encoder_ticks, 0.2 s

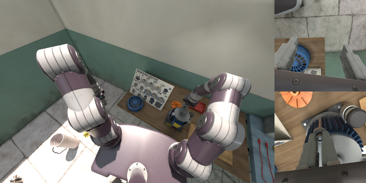R joints 13 34 29 89 0 27 -162, 455 -283 205, 0 0 -100, -52 -85 0, 12. L joints 43 7 26 122 1 25 -71, 270 378 297, 1 0 -100, 47 88 0, 80. Torso joints 856. Base. Camera 12 20 921, 55 16 -82, 27 -96 0
2200,2434,2376,3065,2045,2360,207,12,2532,2125,2344,3438,2058,2330,1235,80,856,0,0,2048

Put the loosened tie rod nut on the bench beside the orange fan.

2200,2425,2373,3069,2045,2368,208,0,2532,2125,2344,3438,2058,2330,1235,80,856,0,0,2048
